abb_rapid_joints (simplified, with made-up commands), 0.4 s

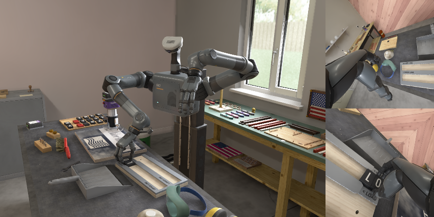R joints 92 24 -103 103 49 -75 119, 532 102 39, 2 -1 -100, 99 -12 2, 42, tips 17 16 123, 26 75 124, 6 75 125, -14 43 57. L joints 69 133 -51 115 -77 70 -145, 427 413 358, 0 0 -100, -90 -43 -1, 96, tips 17 13 122, 29 -106 123, 6 -107 125, -18 -107 121. Torso joints 701. Base. Camera 1333 1165 674, -68 -68 -27, -71 71 1
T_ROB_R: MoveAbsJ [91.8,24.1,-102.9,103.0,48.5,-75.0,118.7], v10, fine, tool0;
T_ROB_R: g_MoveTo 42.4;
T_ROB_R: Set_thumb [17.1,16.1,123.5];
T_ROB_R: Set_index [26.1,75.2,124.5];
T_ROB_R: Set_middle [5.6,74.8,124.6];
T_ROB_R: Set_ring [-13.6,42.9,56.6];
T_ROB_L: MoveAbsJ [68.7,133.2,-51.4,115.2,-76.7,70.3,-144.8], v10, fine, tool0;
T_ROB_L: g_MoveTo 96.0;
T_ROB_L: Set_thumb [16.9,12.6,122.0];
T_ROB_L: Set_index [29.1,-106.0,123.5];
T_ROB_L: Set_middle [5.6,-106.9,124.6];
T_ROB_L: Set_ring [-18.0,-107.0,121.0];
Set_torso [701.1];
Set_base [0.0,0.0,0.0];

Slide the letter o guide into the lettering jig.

T_ROB_R: MoveAbsJ [92.1,20.9,-103.1,99.7,49.1,-74.9,118.9], v40, fine, tool0;
T_ROB_R: g_MoveTo 27.4;
T_ROB_R: Set_thumb [18.8,30.2,121.4];
T_ROB_R: Set_index [25.2,69.3,123.6];
T_ROB_R: Set_middle [5.6,67.9,122.3];
T_ROB_R: Set_ring [-13.4,42.8,56.6];
T_ROB_L: MoveAbsJ [68.6,133.3,-51.7,115.5,-76.8,69.8,-144.5], v10, fine, tool0;
Set_torso [704.2];
Set_base [-0.1,0.0,0.0];
